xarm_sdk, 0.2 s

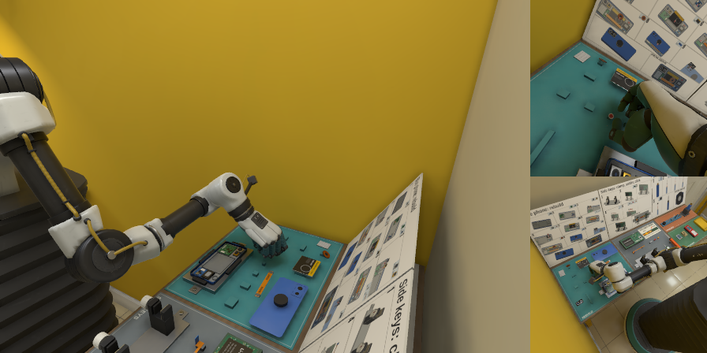R 409 -478 21, 17 2 -98, 11 -99 0, 5, tips 18 32 106, 18 61 108, 6 43 74, -10 40 66, -22 39 60. Base. Camera -161 -843 521, 77 52 -37, 56 -83 1
arm.set_servo_cartesian([408.5, -477.8, 20.9, -179.9, -10.1, 6.1])
arm.set_gripper_position(47)
arm.move_thumb(17.7, 31.9, 106.4)
arm.move_index(18.1, 61.2, 108.0)
arm.move_middle(6.5, 43.3, 73.8)
arm.move_ring(-9.7, 39.9, 65.9)
arm.move_little(-21.6, 39.1, 59.9)
base.move(0.0, 0.0, 0.0)

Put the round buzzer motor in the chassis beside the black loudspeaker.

arm.set_servo_cartesian([414.1, -477.6, 15.4, -179.8, -10.1, 9.6])
arm.move_thumb(17.8, 31.8, 106.4)
arm.move_middle(6.6, 43.7, 73.7)
arm.move_ring(-10.3, 39.9, 65.3)
arm.move_little(-21.0, 39.2, 59.3)
base.move(0.1, 0.0, 0.0)
